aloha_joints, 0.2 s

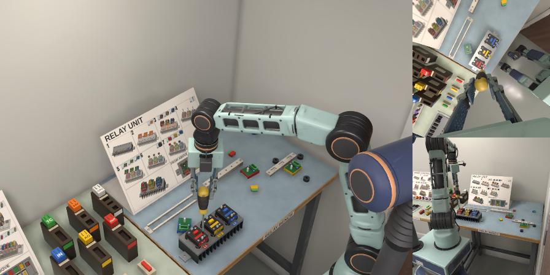R joints -28 15 0 91 0 75 65, 446 223 291, 0 0 -100, -60 -80 0, 31. Torso joints 366. Base. Camera -337 883 1382, 58 -49 -65, -62 -78 4
[-0.495, 0.255, -0.004, 1.583, 0.002, 1.301, 1.139, 0.23, 0.366, 0.000, 0.000, 0.000]

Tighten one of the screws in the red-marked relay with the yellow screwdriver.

[-0.446, 0.252, 0.060, 1.584, -0.013, 1.303, 0.680, 0.16, 0.366, 0.000, 0.000, 0.000]
